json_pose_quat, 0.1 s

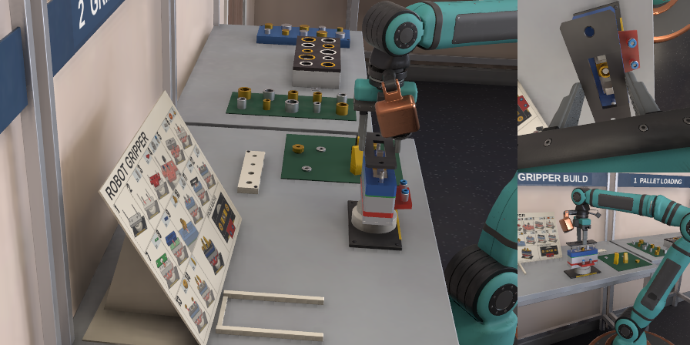R 355 106 176, 0 0 -100, -99 17 0, 55. Camera 729 1506 798, -9 -90 -43, -100 9 3
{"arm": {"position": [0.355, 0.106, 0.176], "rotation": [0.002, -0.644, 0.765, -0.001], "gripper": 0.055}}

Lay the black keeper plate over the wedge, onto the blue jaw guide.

{"arm": {"position": [0.350, 0.100, 0.172], "rotation": [-0.001, -0.643, 0.766, -0.001], "gripper": 0.045}}
